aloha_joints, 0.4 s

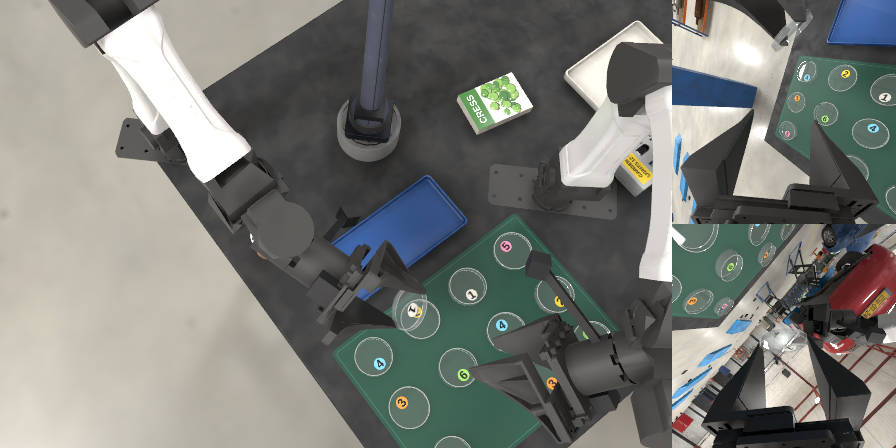R joints 47 -4 133 -24 73 34, 306 76 170, 41 88 -24, -65 46 61, 57. L joints -5 -2 109 56 45 46, 355 185 178, 27 -68 -68, -59 44 -67, 75. Camera 472 20 974, -30 -5 -95, -14 99 -1
[-0.093, -0.038, 1.907, 0.979, 0.791, 0.806, 1.00, 0.826, -0.076, 2.313, -0.415, 1.271, 0.597, 0.76]

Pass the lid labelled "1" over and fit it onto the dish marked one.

[-0.142, -0.030, 1.781, 1.066, 0.973, 0.580, 1.00, 0.934, 0.013, 2.083, -0.059, 1.337, 0.399, 0.74]
